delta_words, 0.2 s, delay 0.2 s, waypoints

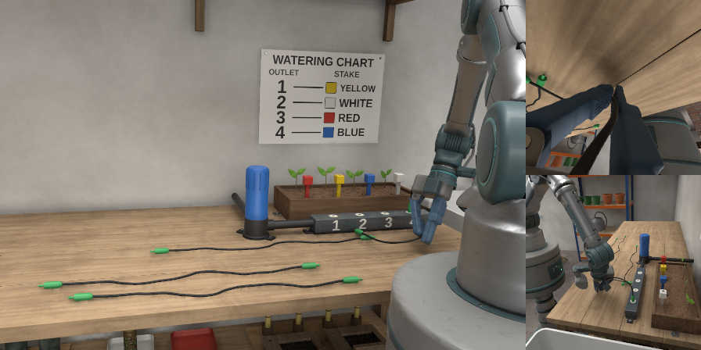R 391 369 1027, -32 88 -35, 66 -6 -75, 3. Base. Camera 405, 1 22 98, 100 -3 0

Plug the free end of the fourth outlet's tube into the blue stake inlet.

R down 9 tipaway 0 open 23 B500500500
